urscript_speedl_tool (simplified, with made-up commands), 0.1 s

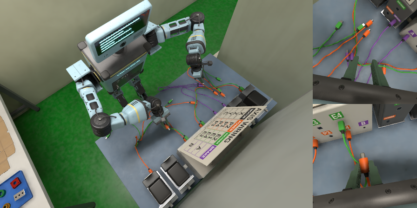R -8 1066 354, 33 86 -38, -77 0 -64, 19. L 254 1026 676, 41 91 -10, -25 0 -97, 31. Base. Camera 1198, -6 90 43, 100 7 0

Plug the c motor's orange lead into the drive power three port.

right: speedl(in_tool([0.000, 0.000, 0.000, 0.00, 0.00, 0.00]), a=5)
right: rq_move(255)
left: speedl(in_tool([0.000, 0.000, 0.000, 0.00, 0.00, 0.00]), a=5)
left: rq_move(183)
set_base([-0.004, 0.159, 0.00])
